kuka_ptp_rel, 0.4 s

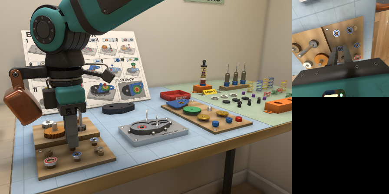R joints -21 -5 118 0 66 -49, 545 182 832, 0 0 -100, -94 35 0, 18. Camera 132 411 1044, 64 -73 -26, -75 -66 0

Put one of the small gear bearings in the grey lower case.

PTP_REL {A1 2.28, A2 -2.32, A3 -0.43, A4 0.00, A5 2.73, A6 -2.28}
GRIP(14.1)
